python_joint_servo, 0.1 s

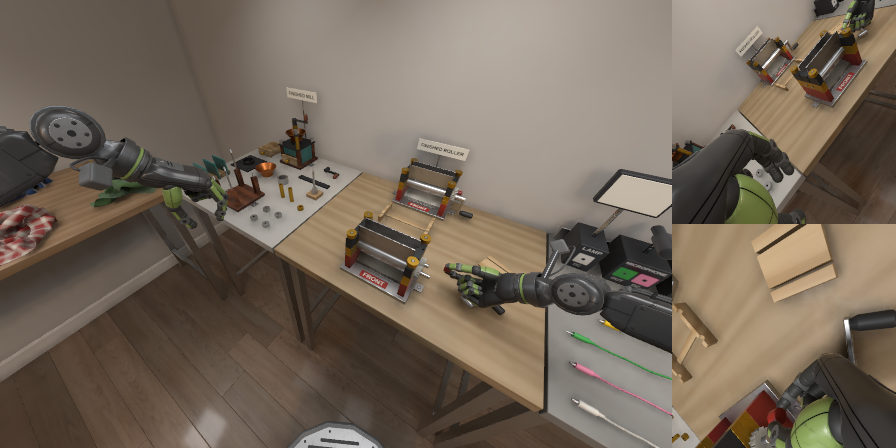R joints 78 79 -102 112 103 -23 127, 474 -251 78, 48 87 -12, 18 -24 -96, 5, tips 16 33 123, 15 61 125, 7 45 63, -10 43 56, -22 42 51. L joints 102 75 -87 104 110 -69 -22, 451 307 232, 0 0 -100, -64 77 0, 36, tips 15 -21 125, 24 -72 125, 6 -73 126, -10 -41 66, -21 -39 60. Torso joints 434. Base. Camera 105 6 549, 74 6 -67, 8 -100 0
right.servo_j([1.356, 1.387, -1.786, 1.953, 1.799, -0.407, 2.210])
right.gripper.move(0.005)
right.move_thumb(0.016, 0.033, 0.123)
right.move_index(0.015, 0.061, 0.125)
right.move_middle(0.007, 0.045, 0.063)
right.move_ring(-0.010, 0.043, 0.056)
right.move_little(-0.022, 0.042, 0.051)
left.servo_j([1.784, 1.311, -1.511, 1.811, 1.921, -1.208, -0.378])
left.gripper.move(0.036)
left.move_thumb(0.015, -0.021, 0.125)
left.move_index(0.024, -0.072, 0.125)
left.move_middle(0.006, -0.073, 0.126)
left.move_ring(-0.010, -0.041, 0.066)
left.move_little(-0.021, -0.039, 0.060)
torso.move(0.434)
base.move(0.000, 0.000, 0.000)

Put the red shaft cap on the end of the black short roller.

right.servo_j([1.287, 1.380, -1.785, 1.990, 1.883, -0.269, 2.137])
right.gripper.move(0.000)
right.move_thumb(0.016, 0.042, 0.121)
right.move_index(0.017, 0.052, 0.122)
right.move_middle(0.007, 0.044, 0.063)
right.move_ring(-0.010, 0.044, 0.055)
right.move_little(-0.021, 0.041, 0.051)
left.servo_j([1.784, 1.310, -1.511, 1.810, 1.921, -1.208, -0.378])
left.gripper.move(0.037)
left.move_middle(0.006, -0.072, 0.126)
